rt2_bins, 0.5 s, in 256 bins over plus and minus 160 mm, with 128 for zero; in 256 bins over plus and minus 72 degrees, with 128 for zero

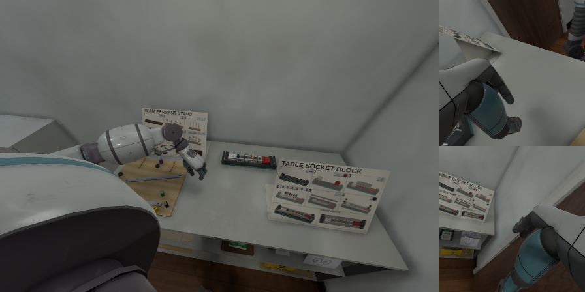R 151 -498 588, 0 0 -100, 100 0 0, 119, tips 21 -14 152, 30 130 154, 6 130 154. L 413 385 105, 0 -1 -100, -13 99 -1, 16, tips 21 -33 153, 23 -83 155, 9 -55 93. Base. Head 34 44. Camera 123 46 731, 59 40 -70, 56 -83 0

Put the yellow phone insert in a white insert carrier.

0 128 128 128 128 128 128 0 128 128 128 128 128 128 128 128 128 62 150 129 128 128 69 220 128 128 128 128 128 128 128 128 128 128 128 128 128 128
